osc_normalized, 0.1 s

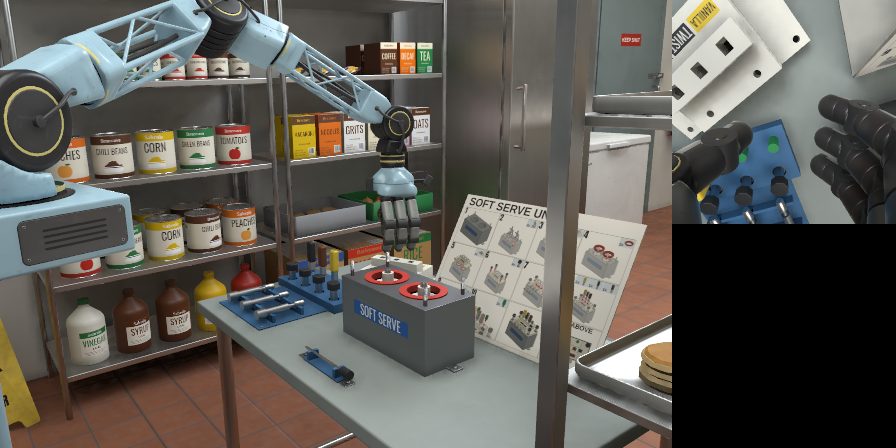R 878 -18 153, -3 -3 -100, -54 -84 4, 55, tips 0 -40 176, 30 37 178, 0 38 178, -30 37 178. Base. Camera -203 -892 527, 69 68 -23, 70 -72 -3

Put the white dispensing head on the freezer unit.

[0.079, 0.057, -0.028, -0.003, -0.001, -0.196, 0.34, 0.000, 0.018, 0.000, 0.000, -0.010, 0.000, 0.000, -0.016, 0.000, 0.000, -0.016, 0.000, 0.000, 0.000, 0.000]
